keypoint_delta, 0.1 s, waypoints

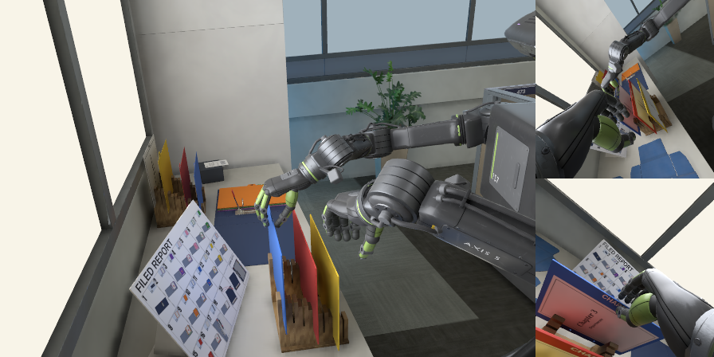R -22 472 873, -30 95 -4, -95 -30 -11, 13, tips 15 33 124, 21 60 125, 4 61 126, -13 61 122, -28 63 109. L 129 383 615, -6 97 24, 22 25 -94, 29, tips 15 -25 124, 21 -69 125, 4 -69 125, -12 -70 122, -27 -72 109. Base. Camera 775, -3 38 92, 100 7 0

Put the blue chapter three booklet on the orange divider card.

R499512501498498498506502498t500503500i500498500m500497500r500498500l500498500 L500500500498499505500502496t500501500i500501500m500500500r500499500l500500500 B500500500
